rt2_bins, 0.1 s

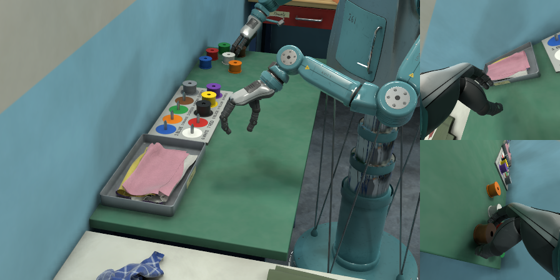R 173 -682 24, 25 -32 -92, 80 60 0, 65, tips 15 7 125, 21 87 125, 4 87 125. L 554 109 147, 13 0 -99, -99 5 -13, 50, tips 15 -15 124, 21 -79 125, 4 -79 125. Base. Camera 1188 1389 917, -34 -80 -49, -92 38 2

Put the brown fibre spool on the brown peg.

0 128 128 128 128 128 128 82 128 128 128 128 128 128 128 128 128 128 128 128 128 128 128 122 128 128 128 128 128 128 128 128 128 128 128 128
